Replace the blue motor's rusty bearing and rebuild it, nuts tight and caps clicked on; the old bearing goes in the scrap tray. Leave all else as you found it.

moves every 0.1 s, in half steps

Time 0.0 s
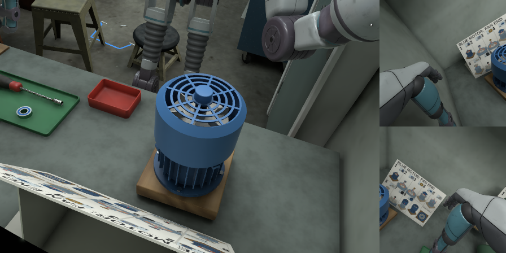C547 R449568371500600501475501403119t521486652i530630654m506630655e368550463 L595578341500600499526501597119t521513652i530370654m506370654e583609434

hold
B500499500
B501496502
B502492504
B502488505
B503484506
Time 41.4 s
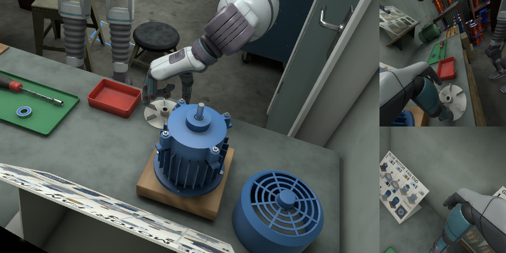C547 R408568360500600501496501400119t521486652i530630654m506630655e309550432 L505643402500600500599500510063t521499655i521383656m509446593e574598503

Lt500522496i500483497
Li500492498
hold
hold
Li501499500
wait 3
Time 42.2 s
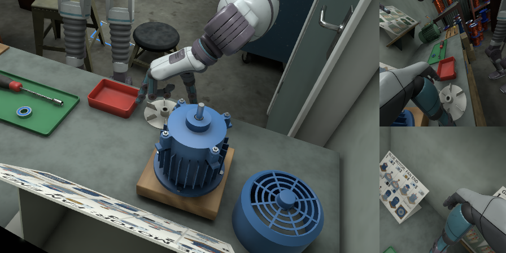C547 R408568360500600501496501400119t521486652i530630654m506630655e309550432 L505643402500600500599500510084t521513652i522371653m509446593e574598503

L500480497500496500500t500492501i499503501
L500456493500490500500t500489502i499506502
L497432482500482497500t500487501i499509502
L495420469500474497500t500488500i500510501
L493416453502466499500t500490500i500510500e498494467
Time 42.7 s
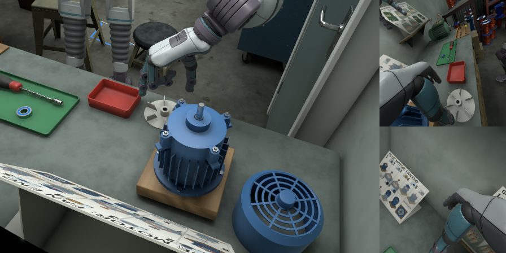C547 R408568360500600501496501400119t521486652i530630654m506630655e309550432 L505627396501600500596499527062t521497653i521383655m509446593e576595499

L494420440502460499500t500491500i500509500e490500458
L494428430500458497500t500492499i500509500
L498434422500454497500t500490493i500510498
L505444418500452497500t502489486i501509494
L512450415499452498500t502490483i501509489
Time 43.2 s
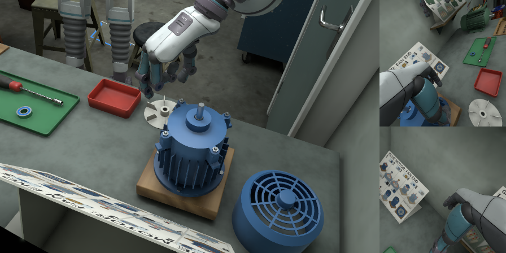C547 R408568360500600501496501400119t521486652i530630654m506630655e309550432 L505609376502600503577496564038t523481644i522399651m509446593e572594485

L523456412499450498500t502494487i502508486
L533462412500450497500t501494492i503508486
L544468414500452497500t500492497i502509491e476494446
L555476419500454497500t500490499i502509496
L567486425500456497500i501510500
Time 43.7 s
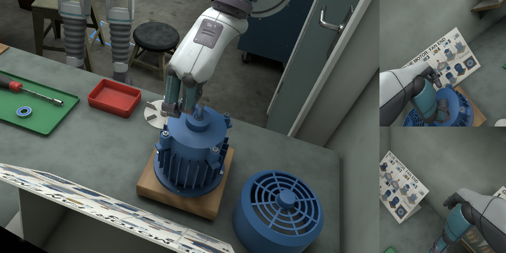C547 R408568360500600501496501400119t521486652i530630654m506630655e309550432 L516600353501600506541494591018t524469633i525414635m509446593e566592469

L573494430499460496500i501510500
L571508441499468496500t500497500i501511500
L563518454500474497500t500495500i501505500
L548528471499482498500t500493500i500504500
L530532483499488498500t500502499i500502499
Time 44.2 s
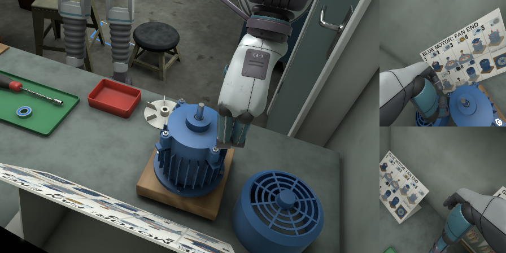C547 R408568360500600501496501400119t521486652i530630654m506630655e309550432 L532603341500600507517493598005t524461634i526425635m509446593e564590463

L514522492t500500498i501506498m500500498
Lt500501500i500501500m499499500
Lt500497501i500499501
Lt500496501m500500501
Lt500497499i500501499
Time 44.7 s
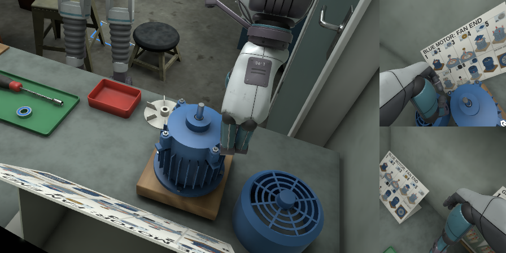C547 R408568360500600501496501400119t521486652i530630654m506630655e309550432 L533605340501600507515493599004t524460634i527426635m508446593e563591464

L500502500t501494497i501506497m500500497
Lt500498500i500499500m500500501
Lm500500501
Li499496502
hold
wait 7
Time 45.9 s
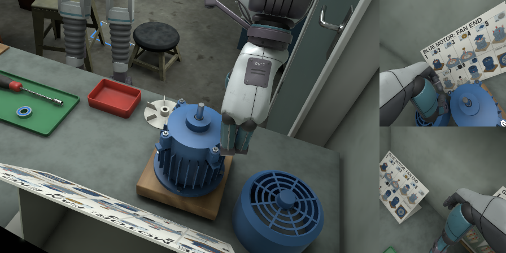C547 R408568360500600501496501400119t521486652i530630654m506630655e309550432 L533605340501600507515493599001t524457633i527425635m509446593e563591464

Le511490502
Le531468505
Le545452507
Le547444508
Le545444507
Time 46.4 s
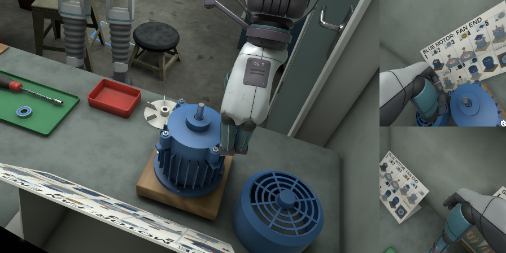C547 R408568360500600501496501400119t521486652i530630654m506630655e309550432 L532605340501600507515493599001t524457633i527425635m509446593e571582465

Le539444506
Le536444506
Le532444504
Le530446503
L502498499498500501500e527446503
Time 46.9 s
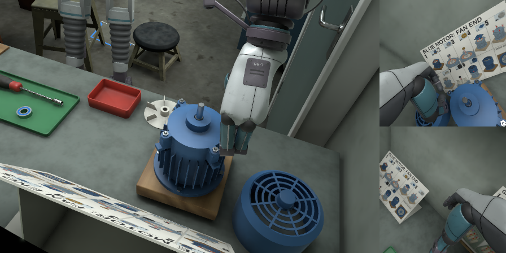C547 R408568360500600501496501400119t521486652i530630654m506630655e309550432 L532605340501600507515493599001t524457633i527425635m509446593e581567466

Le523448501
Le520450500
Le519454499
Le516454498
Le513456498
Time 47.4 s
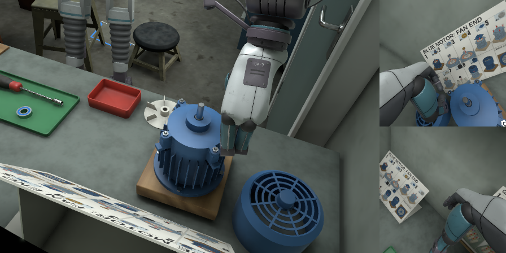C547 R408568360500600501496501400119t521486652i530630654m506630655e309551432 L532606340501600507515493599001t524457633i527425635m509446593e586554465

L502494499e510456497
Le509460496
Le508460497
Le506460495
Le506460495
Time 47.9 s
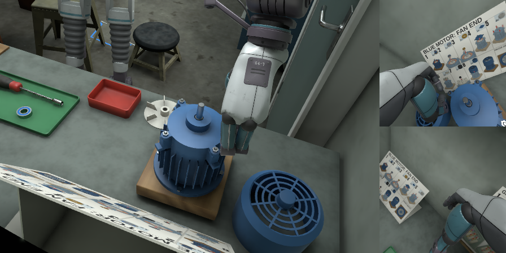C547 R408568360500600500496500400119t521486652i530630654m506630655e309550432 L533605340501600507515493599001t524457633i527425635m509446593e588542464

Le504464495
Le504464495
Le503462493
Le501466494
Le501464494
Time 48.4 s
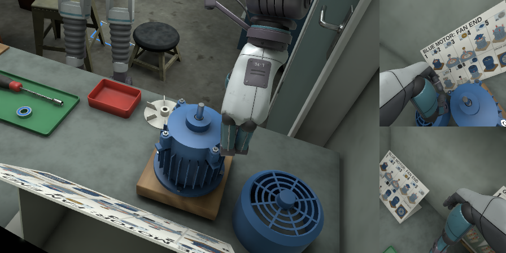C547 R408568360500600501496501400119t521486652i530630654m506630655e309551432 L533605340501600507515493599001t524457633i527425635m509446593e589533463

Le500464493
Le499468491
Le498464494
Le496464491
Le496464491
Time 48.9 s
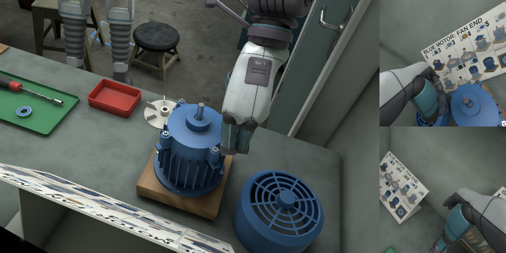C547 R408568360500600500496500400119t521486652i530630654m506630655e309550432 L533605340501600507515493599001t524457633i527425635m509446593e589523461

L500500500e495464489
Le495466494
hold
hold
hold
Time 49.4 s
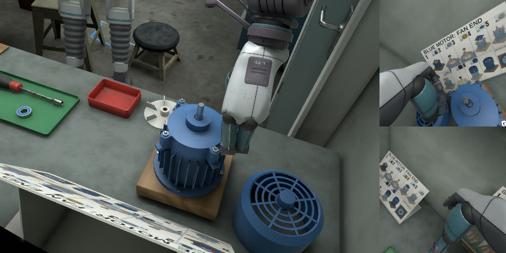C547 R408568360500600501496501400119t521486652i530630654m506630655e309550432 L532605340501600507516493599001t524457633i527425635m509446593e588517460

hold
hold
hold
L500502500
hold
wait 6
